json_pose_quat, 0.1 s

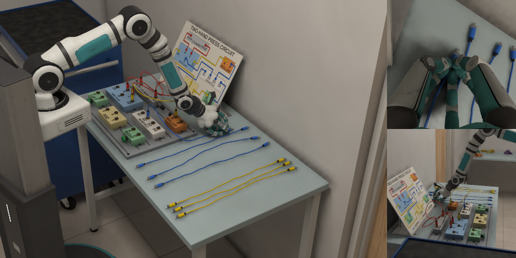R 727 -222 19, 64 -30 -71, -60 -77 -22, 9, tips 0 -12 147, 11 -4 147, 8 10 147, -6 11 146, -11 -5 146. Base. Camera -770 -1561 1346, 58 59 -55, 71 -70 0
{"arm": {"position": [0.727, -0.222, 0.019], "rotation": [0.023, 0.860, -0.338, 0.381], "gripper": 0.009, "thumb": [0.000, -0.012, 0.147], "index": [0.011, -0.004, 0.147], "middle": [0.008, 0.010, 0.147], "ring": [-0.006, 0.011, 0.146], "little": [-0.011, -0.005, 0.146]}, "base": [0.000, 0.000, 0.000]}

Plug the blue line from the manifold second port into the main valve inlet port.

{"arm": {"position": [0.727, -0.221, 0.041], "gripper": 0.000, "thumb": [0.000, -0.007, 0.143], "index": [0.004, -0.001, 0.142], "middle": [0.002, 0.004, 0.142], "ring": [-0.003, 0.004, 0.142], "little": [-0.004, -0.001, 0.142]}}
